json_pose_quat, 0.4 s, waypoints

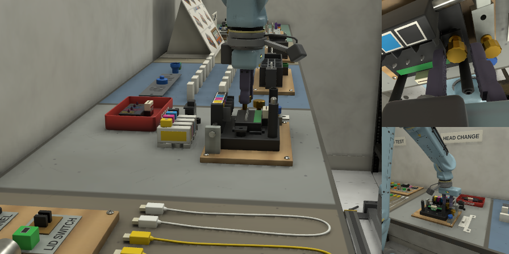R 445 -19 924, 0 0 -100, -13 -99 0, 27. Base. Camera 406 961 1141, 13 -95 -27, -99 -14 -1
{"arm": {"position": [0.445, -0.019, 0.924], "rotation": [0.000, 0.998, -0.067, 0.002], "gripper": 0.027}, "base": [0.000, 0.000, 0.000]}

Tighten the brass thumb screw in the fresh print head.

{"arm": {"position": [0.436, -0.023, 0.923], "rotation": [0.000, 0.940, 0.341, 0.002]}}
